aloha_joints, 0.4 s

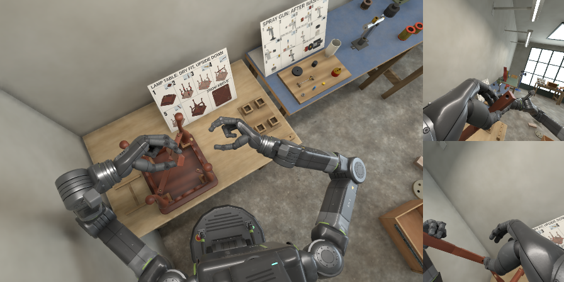R joints 75 42 -51 124 56 -35 105, 423 28 513, -6 98 -17, 96 10 26, 40, tips 15 19 124, 24 74 126, 6 74 125, -10 40 66, -21 40 59. L joints 80 45 -11 108 108 -80 56, 355 148 619, -17 -85 -50, -86 38 -35, 16, tips 16 -31 124, 24 -63 125, 5 -62 125, -10 -43 56, -22 -42 51. Torso joints 296. Base. Camera 199 80 1181, 31 -5 -95, -17 -99 0
[1.399, 0.779, -0.196, 1.884, 1.881, -1.392, 0.972, 0.17, 0.016, -0.031, 0.124, 0.024, -0.063, 0.125, 0.005, -0.062, 0.125, -0.010, -0.043, 0.056, -0.022, -0.042, 0.051, 1.314, 0.732, -0.889, 2.165, 0.975, -0.609, 1.840, 0.42, 0.015, 0.019, 0.124, 0.024, 0.074, 0.126, 0.006, 0.074, 0.125, -0.010, 0.040, 0.066, -0.021, 0.040, 0.059, 0.296, 0.000, 0.000, 0.000]

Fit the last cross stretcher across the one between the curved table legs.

[1.279, 0.810, -0.160, 2.026, 1.719, -1.197, 1.293, 0.01, 0.018, -0.058, 0.114, 0.022, -0.048, 0.120, 0.006, -0.048, 0.119, -0.011, -0.043, 0.055, -0.022, -0.042, 0.051, 1.317, 0.732, -0.888, 2.165, 0.976, -0.610, 1.841, 0.42, 0.015, 0.019, 0.124, 0.024, 0.074, 0.125, 0.006, 0.074, 0.125, -0.010, 0.040, 0.066, -0.021, 0.040, 0.059, 0.295, 0.000, 0.000, 0.000]
